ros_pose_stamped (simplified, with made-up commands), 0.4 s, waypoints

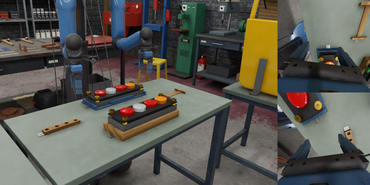R 302 -374 123, 0 0 -100, 87 -48 0, 94. L 374 123 124, 1 0 -100, 90 -43 1, 94. Base. Camera 1170 -1112 525, -52 77 -35, 82 57 3
right_pose: {position: {x: 0.3024, y: -0.3736, z: 0.1226}, orientation: {x: -0.862, y: -0.508, z: 0.002, w: 0.001}}
right_gripper: {position: 0.0937}
left_pose: {position: {x: 0.3744, y: 0.1230, z: 0.1239}, orientation: {x: 0.846, y: 0.533, z: 0.005, w: 0.002}}
left_gripper: {position: 0.0940}
base: {forward: 0.0000, left: 0.0000, turn_left: 0.000}

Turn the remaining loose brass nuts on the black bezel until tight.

finished: true
